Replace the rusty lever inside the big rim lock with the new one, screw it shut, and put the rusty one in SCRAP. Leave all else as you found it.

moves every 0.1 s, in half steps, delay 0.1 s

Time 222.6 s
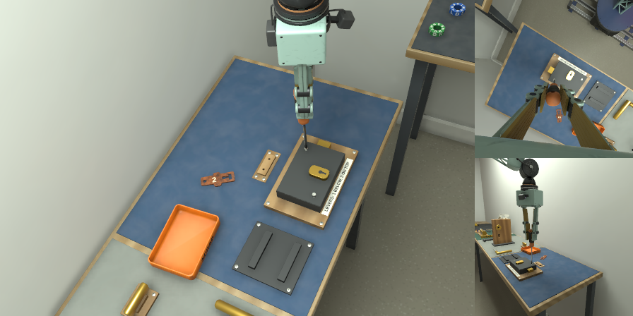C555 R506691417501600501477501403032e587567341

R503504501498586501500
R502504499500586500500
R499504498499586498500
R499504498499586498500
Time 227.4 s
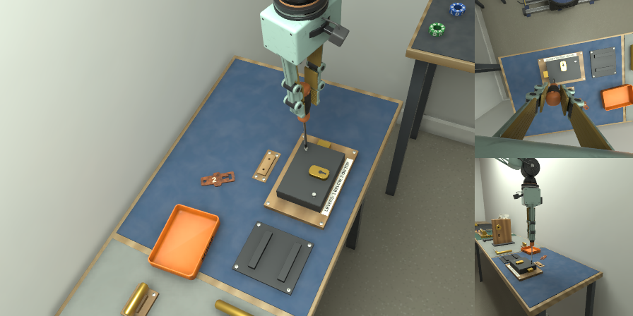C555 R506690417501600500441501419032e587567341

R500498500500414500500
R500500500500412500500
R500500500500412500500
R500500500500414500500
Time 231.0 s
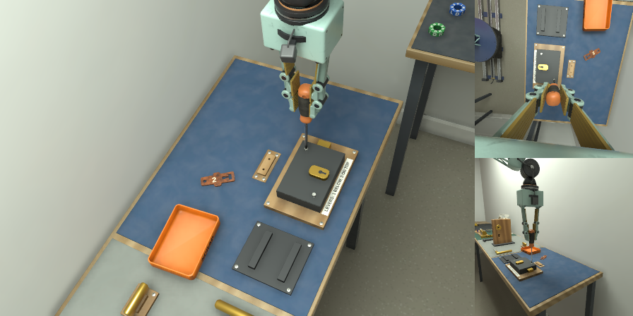C555 R506692417500600499422501563032e587567342

R500504500498586501500
R499504498500586500500
R499504498500586500500
R499504498500584500500
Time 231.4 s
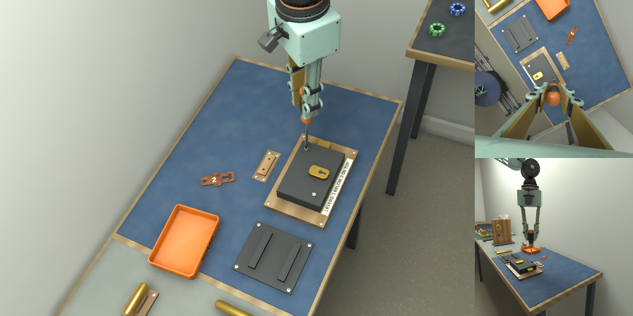C555 R506692417500600499473501596032e587567342

R500504500498584501500
R498504501498586501500
R500504500500586500500
R499504498501574502500
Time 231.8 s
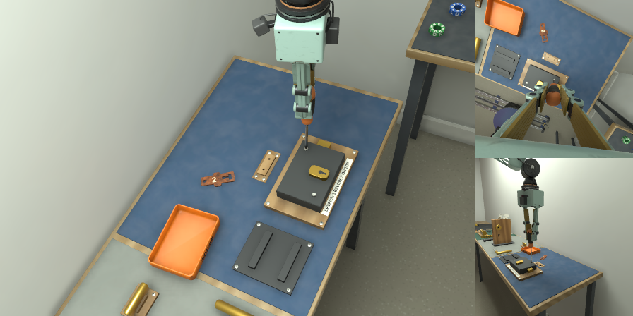C555 R506692417499600499534501594032e587567342

R500504500500544500500
hold
hold
hold
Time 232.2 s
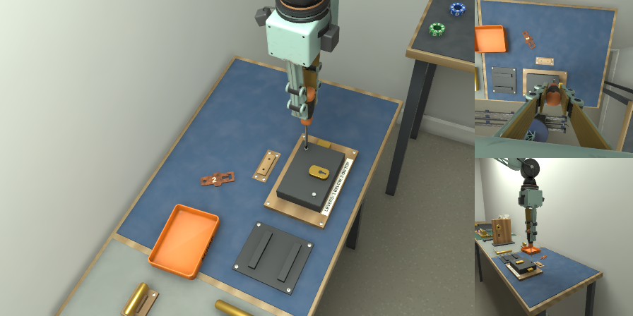C555 R506692417499600499551501586032e587567342

R499496498500484500500
R499488498500466500500
R500488500500444500500
R500492500500426500500
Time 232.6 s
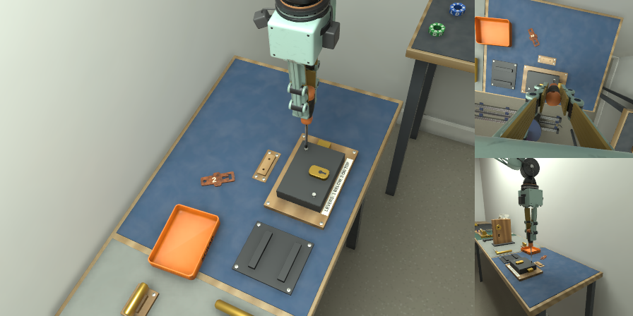C555 R506690417499600500531501595032e588566341

R500500500500416500500
R500500500500414500500
R500498500500414500500
R500500500500414500500
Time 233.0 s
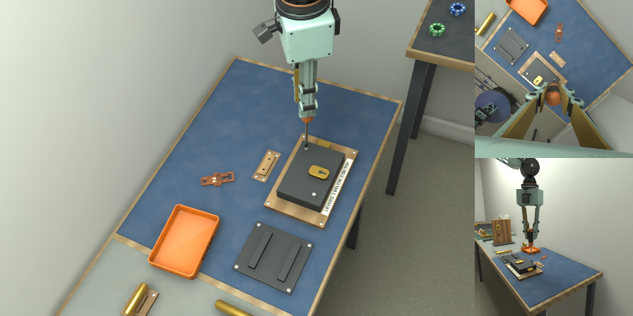C555 R506690417500600499470501595032e588566342

R500500500500414500500
R500500500500414500500
R500498500500414500500
R500500500500414500500
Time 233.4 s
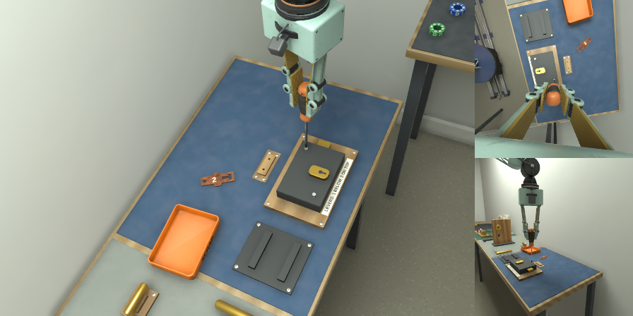C555 R506690417500600499420501560032e587566342

R500500500500412500500
R500500500500412500500
R500498500500414500500
R500498500500414500500
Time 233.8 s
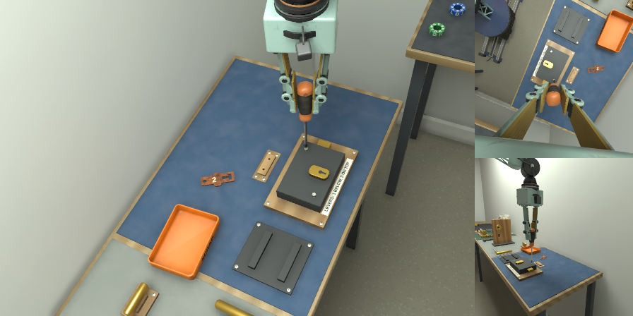C555 R506690417500600499400500502032e587567342

R500500500500414500500
R500500500500414500500
R500500500500414500500
R500500500500412500500
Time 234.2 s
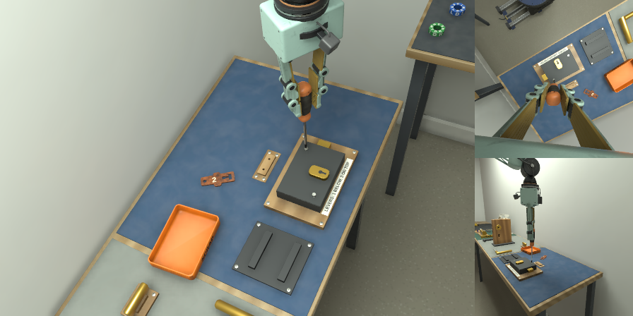C555 R506690417501600500418500443032e587567341

R500500500500412500500
R500500500500414500500
R500500500502414499500
R500500500502414499500
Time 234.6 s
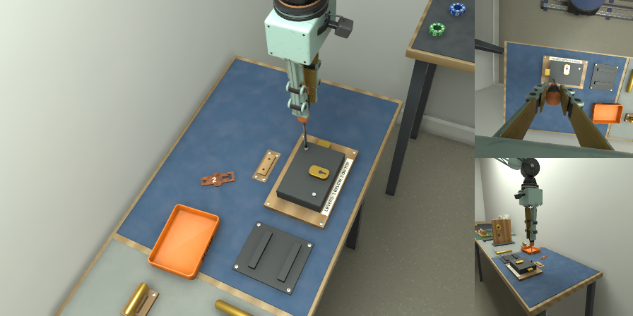C555 R506690417501600500467500405032e587566341

R500498500500414500500
R501498502500414500500
R501500502500414500500
R500500500500416500500
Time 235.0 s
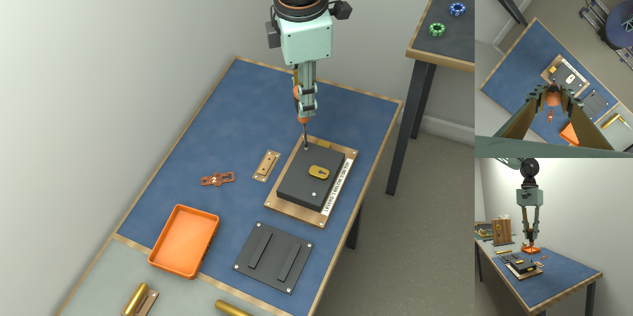C555 R506690417501600501529501404032e587566341

R500500500500418500500
R500500500500418500500
R500500500500416500500
R500500500500418500500
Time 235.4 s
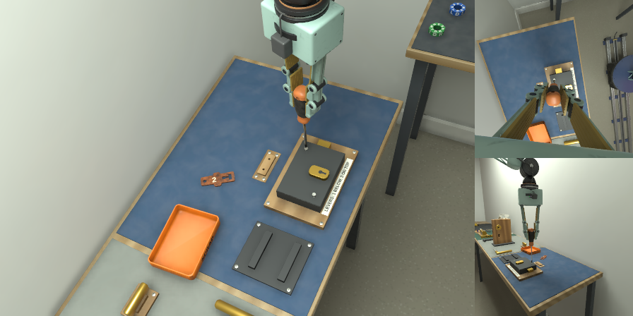C555 R506690417500600501578501437032e587566341

R502504499500440500500
R502510499
R500512500500518500500
R498506501500556500500
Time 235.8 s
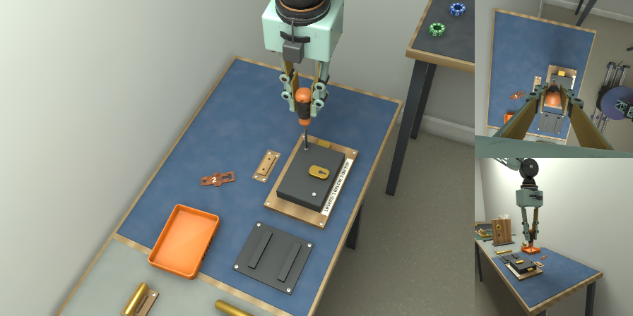C555 R506692417500600501589501455032e587566341

R498504501500578500500
R500504500500584500500
R500504500500586500500
R500504500500586500500
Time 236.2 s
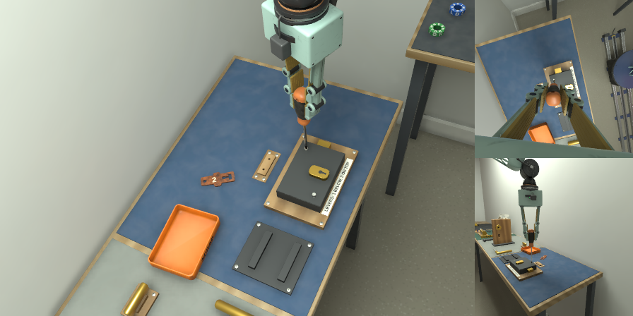C555 R506692417500600501551501414032e587566341

R500504500500586500500
R502504499500586500500
R502504499500586500500
R500504500500586500500
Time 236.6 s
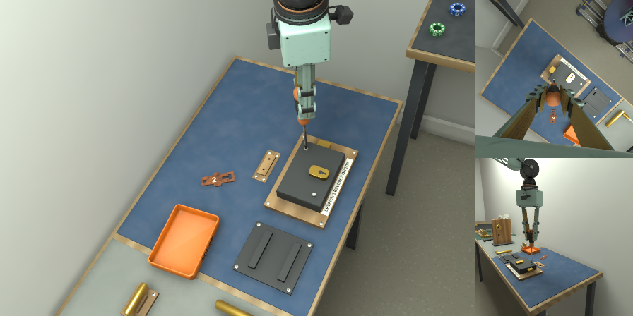C555 R506692417501600501492501400032e587567341

R500504500500586500500
R500504500500586500500
R500504500500586500500
R500504500500586500500
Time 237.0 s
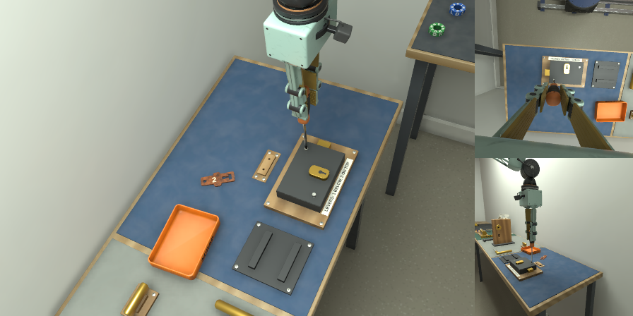C555 R506692417501600500436501424032e586567341

R500504500500586500500
R500504500498586501500
R500504500498586501500
R500504500500586500500
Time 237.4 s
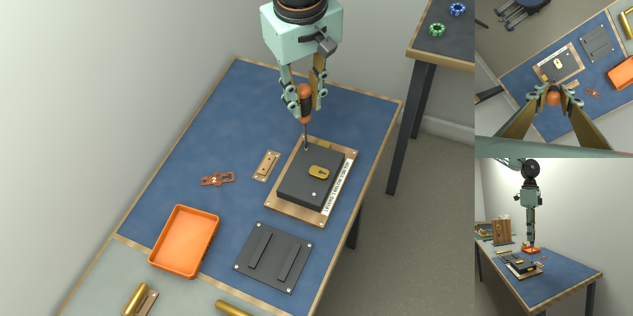C555 R506692417500600500403500475032e587567342

R498504501499586498500
R500504500500584500500
R500504500500584500500
R499504498500586500500
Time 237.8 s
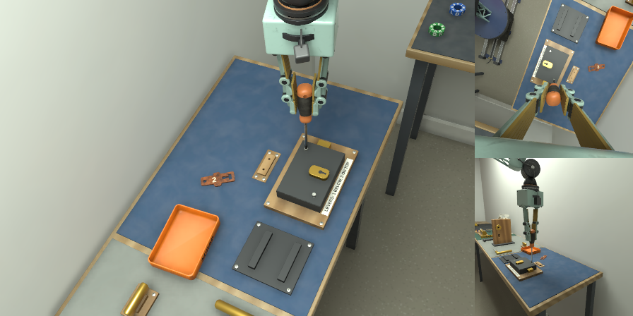C555 R506692417500600499406500535032e587567342

R497504499500586500500
R500504500500584500500
R500504500498584501500
R500504500498584501500
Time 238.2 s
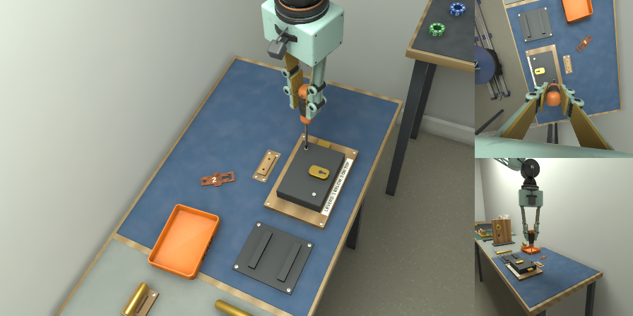C555 R506692417500600499444501583032e587567342

R499504498500584500500
R499504498500584500500
R500504500500584500500
R500504500500586500500
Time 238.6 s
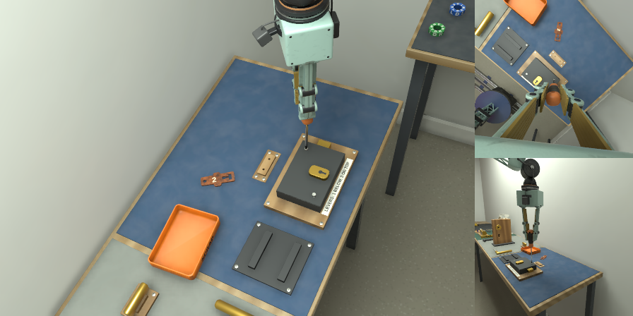C555 R506692417500600500501500600032e587567342

R500504500500586500500
R500504500500578500500
R502504499501546502500
R500504500500516500500
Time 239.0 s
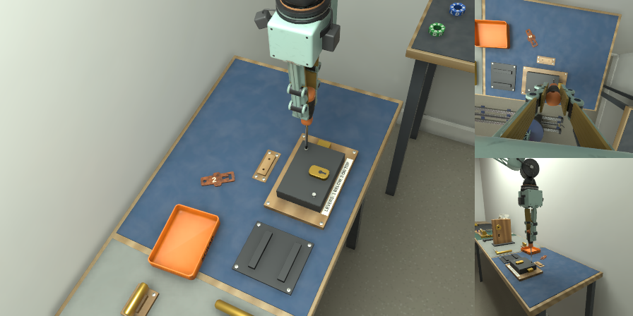C555 R506692417499600500550501586032e588566341

hold
hold
R499496498500484500500
R500488500500464500500
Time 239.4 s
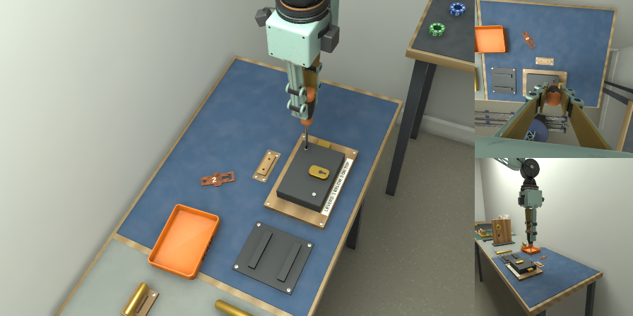C555 R506692417499600500548501587032e587566342

R500488500500442500500
R500492500500426500500
R500500500500418500500
R500500500500418500500
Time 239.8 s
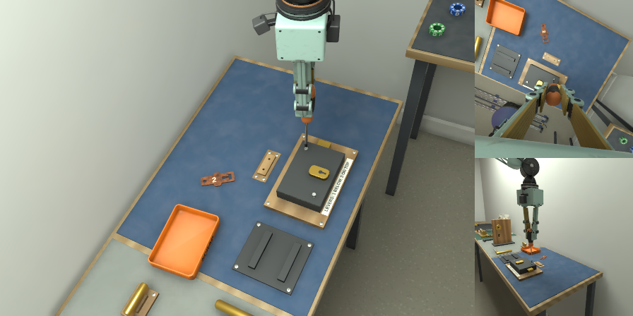C555 R506690417499600500501500600032e588566341

R500500500500418500500
R500498500500416500500
R500498500500414500500
R500500500500412500500
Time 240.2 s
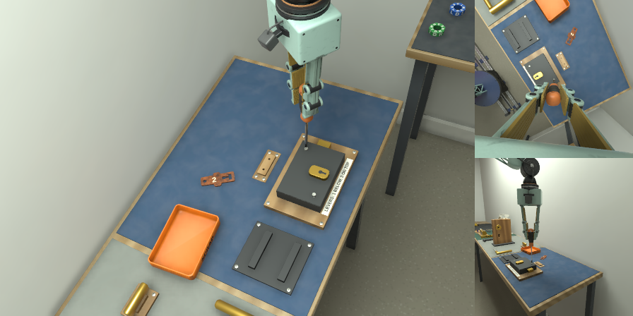C555 R506690417500600499444500583032e588566342

R500500500500412500500
R500500500500414500500
R500498500500414500500
R500500500500412500500
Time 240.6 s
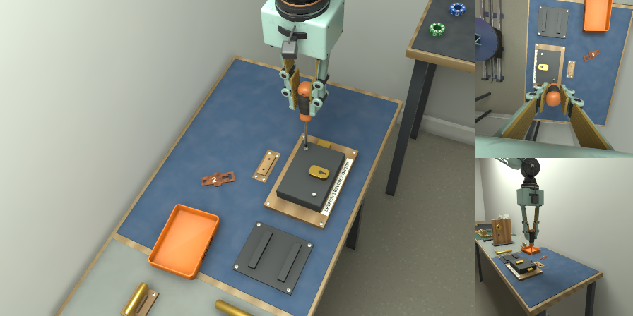C555 R506690417500600499406500534032e587566342

R500500500500414500500
R500500500500414500500
R500500500500414500500
R500500500500414500500
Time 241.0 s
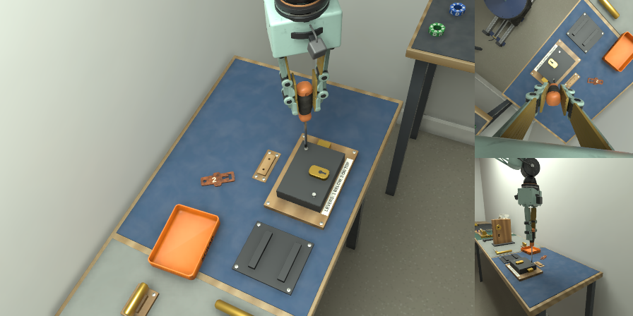C555 R506690417500600499404500473032e587567342

R500500500500412500500
R500498500500412500500
R500500500500414500500
R500500500502414499500
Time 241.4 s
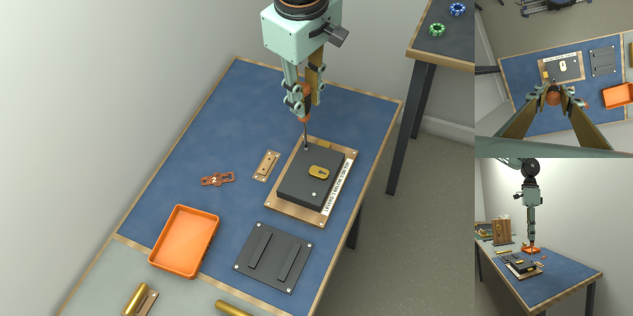C555 R506690417501600499439500421032e587567342

R500500500502414499500
R500498500500414500500
R500498500500414500500
R500500500500412500500
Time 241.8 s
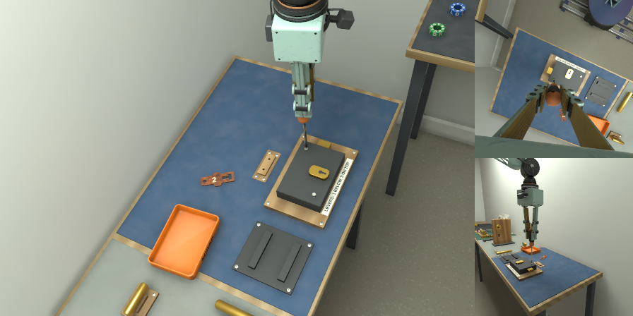C555 R506690417501600500496500400032e587566341

R500500500500412500500
R500500500500414500500
R500500500500416500500
R500500500500416500500
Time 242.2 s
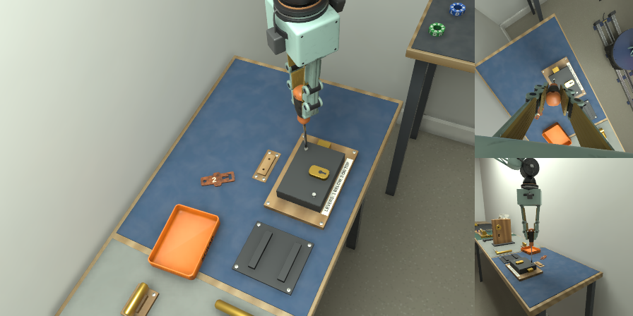C555 R506690417501600501556500417032e587566341

R500500500500418500500
R500500500500418500500
R500504500500440500500
R500510500
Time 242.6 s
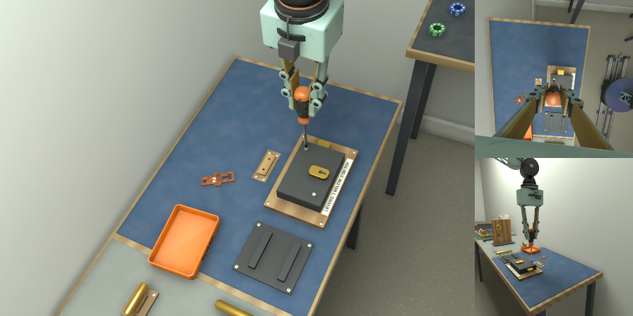C555 R506691417500600501591500458032e587566341

R500512500500516500500
R500506500500554500500
R500504500500578500500
R500504500500586500500
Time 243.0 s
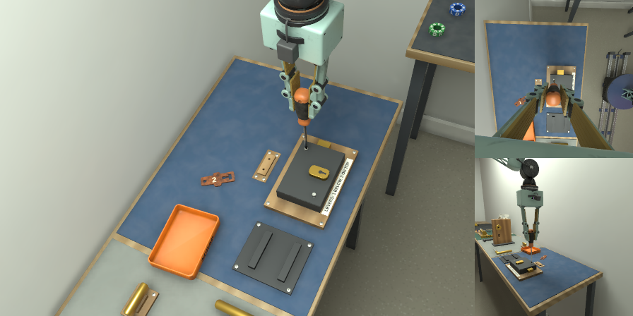C555 R506692417500600501574500433032e587566341

R500504500500586500500
R502504499500586500500
R500504500500586500500
R502504499500586500500
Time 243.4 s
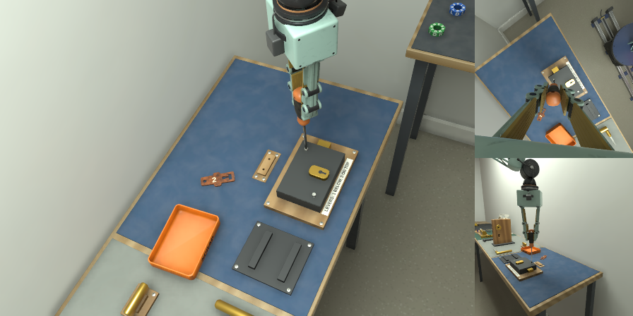C555 R506692417501600501522501402032e587567341

R500504500500586500500
R500504500500586500500
R500504500498586501500
R500504500498586501500
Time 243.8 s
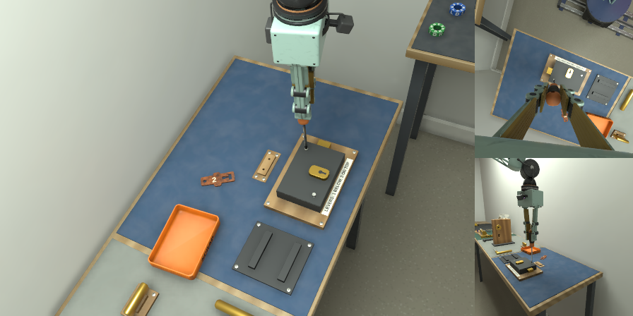C555 R506692417501600500462501407032e586567341

R502504499498586501500
R500504500500588500500
R500504500500586500500
R500504500500586500500
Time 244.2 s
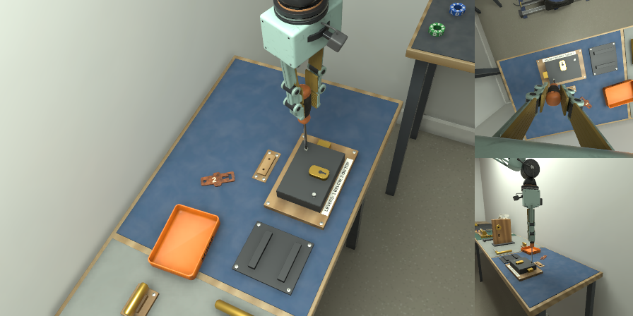C555 R506692417501600500416501446032e587567342

R500504500498586501500
R500504500498586501500
R500504500500586500500
R499504498500586500500
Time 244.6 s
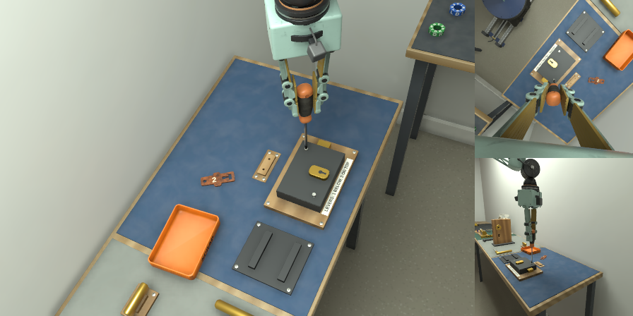C555 R506692417500600499400500505032e587567342

R499504498500586500500
R500504500498586501500
R498504501498586501500
R499504498500586500500
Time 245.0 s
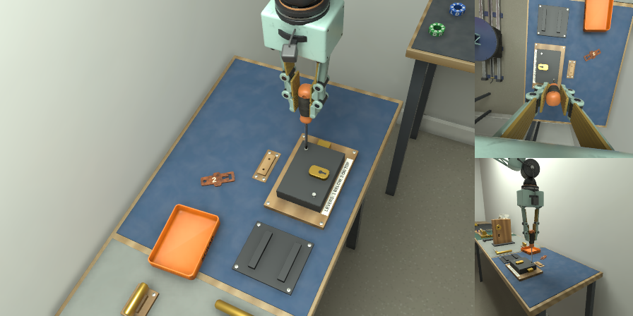C555 R506692417500600499421500561032e587567342

R499504498500586500500
R499504498500586500500
R500504500498586501500
R500504500498586501500
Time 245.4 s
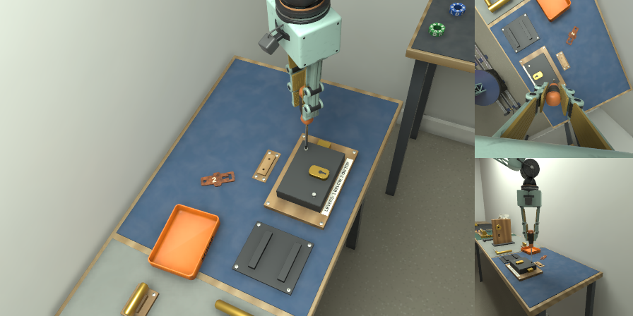C555 R506692417500600499471501596032e587567342

R500504500500586500500
R499504498500586500500
R497504499500584500500
R499504498500578500500
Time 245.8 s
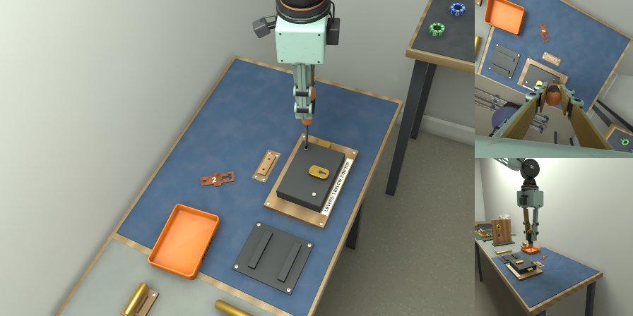C555 R506692417499600500531500595032e587566342

R500504500500548500500
R500504500500518500500
hold
hold
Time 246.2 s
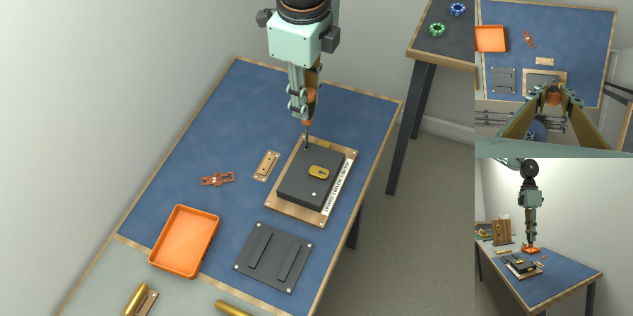C555 R506692417499600500551500586032e588566341

R498496501500484500500
R500488500500466500500
R500488500500444500500
R499492498500428500500
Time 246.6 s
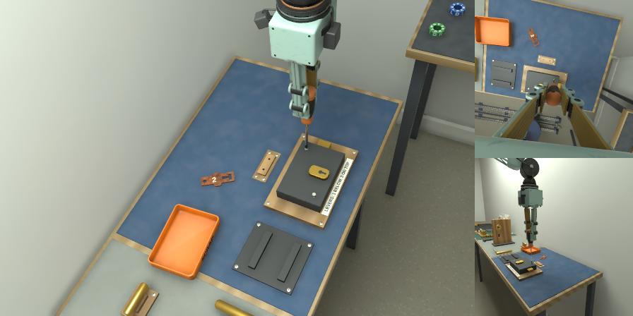C555 R506690417499600500530500595032e588566341

R499500498500420500500
R500500500500418500500
R500500500500416500500
R500500500500414500500
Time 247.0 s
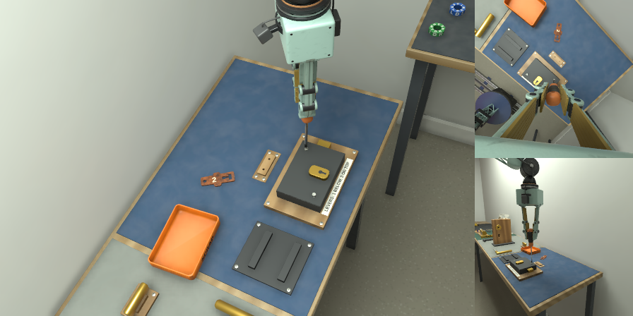C555 R506690417499600499472500596032e588566341

R500500500500414500500
R500500500500414500500
R500500500500414500500
R500500500500414500500
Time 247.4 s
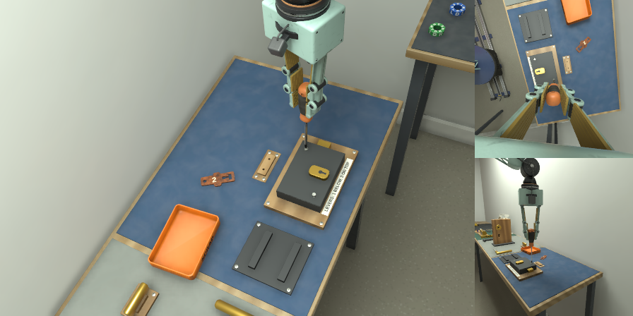C555 R506691417500600499421500561032e587566342

R500498500500414500500
R500500500500412500500
R500500500500414500500
R498500501500414500500
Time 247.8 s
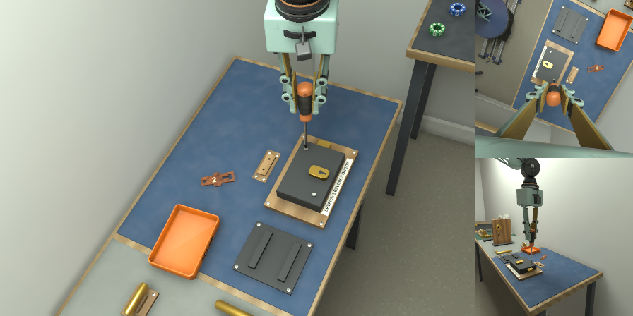C555 R506691417500600499400500503032e587567342

R498500501500414500500
R500500500500412500500
R502500499500412500500
R500500500500414500500
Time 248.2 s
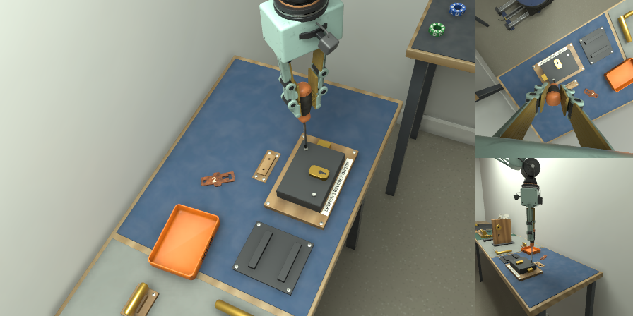C555 R506691417501600499417500444032e587567342

R500500500502414499500
R500500500502416499500
R500504500500444500500
R501512502500480500500
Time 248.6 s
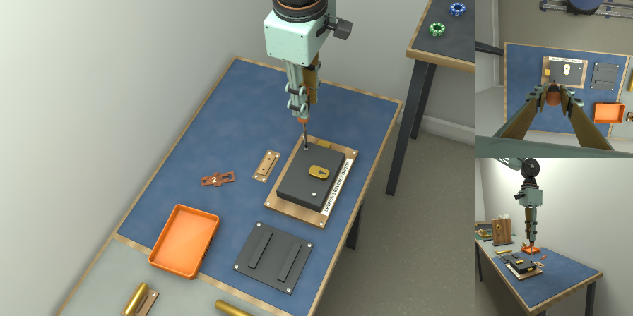C555 R506691417501600500459501409032e587567341

R501514502500524500500
R500506500500560500500
R500504500500582500500
R500504500500586500500
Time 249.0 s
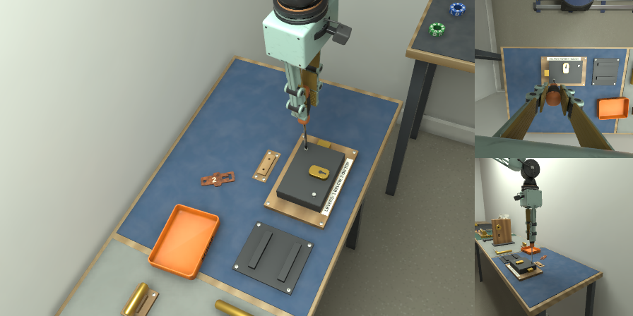C555 R506692417501600500431501428032e586568342

R500504500500586500500
R500504500500586500500
R500504500500586500500
R500504500500586500500
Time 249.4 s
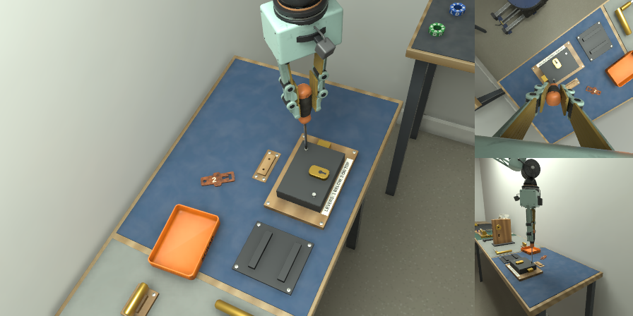C555 R506692417501600499402501480032e587568342

R500504500500586500500
R500504500500586500500
R499504498500588500500
R500504500500586500500
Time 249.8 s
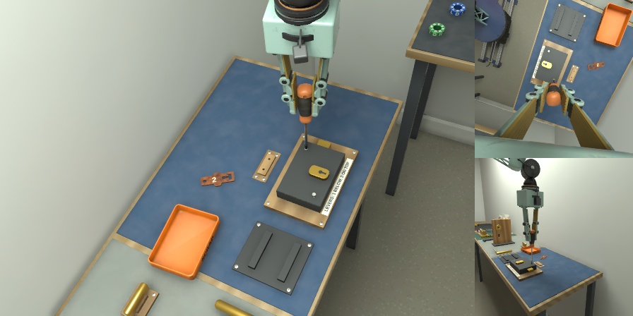C555 R506692417500600499408500539032e587567342

R500504500500568500500
R502504499500546500500
R500504500500526500500
hold
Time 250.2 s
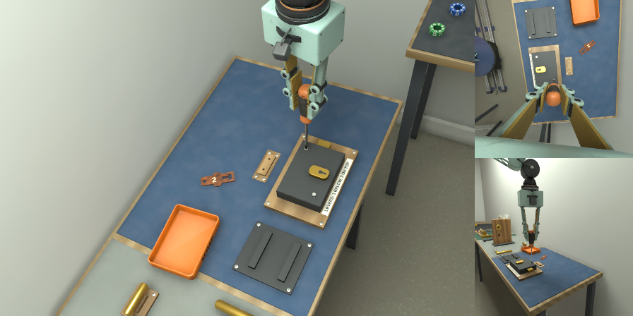C555 R506692417500600499426500567032e587567342

hold
R500498500
R501492497
R501482490500500500500
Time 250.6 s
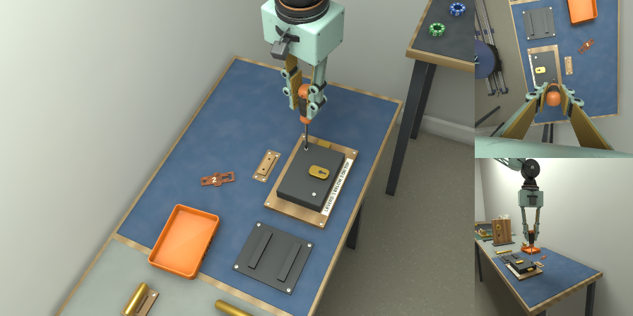C555 R506692417500600499427501568032e587567342

R501472480500496500500
R505466456497486499500
R506482436499474498500
R507494416500466500500
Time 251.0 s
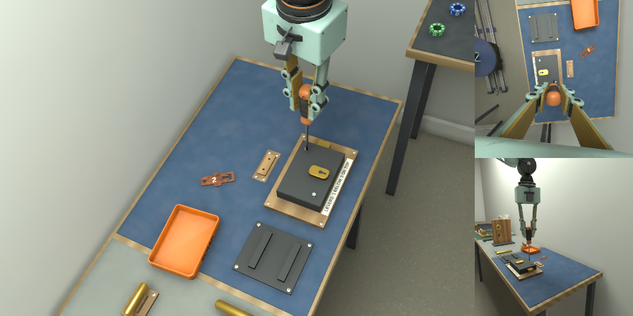C555 R506688409500600499420500561032e589560336

R507494405500462500500
R506498407499464498500
R505498417496468498500
R504500440496476498500
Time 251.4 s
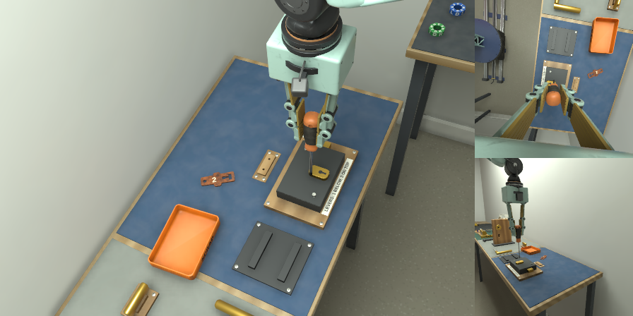C555 R507687390499600501408499539032e591550324

R503500465496480498500
R502500484496460498500
R499500496497434499500
R500500500498418501500
